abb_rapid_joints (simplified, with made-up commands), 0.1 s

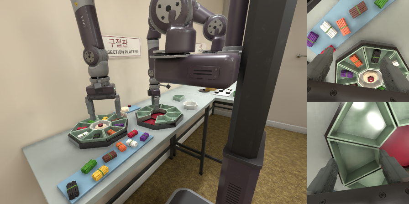R joints -14 54 33 93 11 -1 -48, 377 -109 44, 1 0 -100, -79 62 -1, 80. L joints 23 37 24 125 2 -5 -71, 301 294 150, 0 0 -100, 72 70 0, 91. Torso joints 899. Base. Camera -167 553 372, 61 -72 -33, -77 -63 -4
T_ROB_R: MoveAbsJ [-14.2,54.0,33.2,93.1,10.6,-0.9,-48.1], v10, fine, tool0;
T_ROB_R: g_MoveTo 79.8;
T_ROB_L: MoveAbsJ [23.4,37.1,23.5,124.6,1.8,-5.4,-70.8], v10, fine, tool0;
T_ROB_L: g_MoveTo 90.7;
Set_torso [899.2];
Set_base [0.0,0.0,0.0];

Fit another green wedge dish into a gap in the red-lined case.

T_ROB_R: MoveAbsJ [-14.3,54.6,32.3,93.6,10.9,-1.0,-48.3], v40, fine, tool0;
T_ROB_R: g_MoveTo 90.8;
T_ROB_L: MoveAbsJ [23.4,37.1,23.5,124.7,1.7,-5.4,-70.8], v10, fine, tool0;
Set_base [0.0,0.2,0.0];
